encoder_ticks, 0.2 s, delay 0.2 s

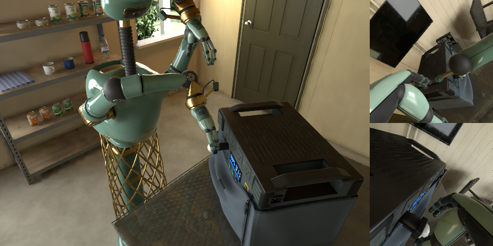R joints 133 2 70 75 96 81 -72, 468 10 199, 15 22 -96, 83 -56 0, 55, tips 12 6 104, 17 73 105, 3 73 105. L joints 162 20 86 63 116 111 -133, 311 104 398, 0 0 -100, -100 0 0, 81, tips 13 10 103, 18 -89 104, 3 -89 105. Torso joints 769. Camera 865 -485 699, -60 57 -57, 69 72 0
3564,2066,2848,2898,3146,2969,1224,55,12,6,104,17,73,105,3,73,105,3886,2274,3029,2766,3369,3313,535,81,13,10,103,18,-89,104,3,-89,105,769

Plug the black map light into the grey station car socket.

3653,2249,2857,3138,3162,2992,1264,59,12,3,104,17,74,105,3,75,105,3884,2278,3027,2765,3367,3313,530,81,13,10,103,18,-89,104,3,-89,105,769
